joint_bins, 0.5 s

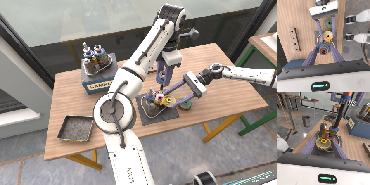R joints 81 32 -104 70 -14 53 -100, 521 14 63, -11 92 -38, 99 12 1, 69. L joints 105 7 -85 55 98 -103 142, 554 49 209, 0 -1 -100, -100 -4 0, 56. Torso joints 309. Base. Camera 198 235 684, 55 -12 -83, -27 -96 -5

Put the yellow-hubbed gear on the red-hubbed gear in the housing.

125 110 132 101 129 136 130 117 128 128 128 128 128 128 128 92 128 128 128 128
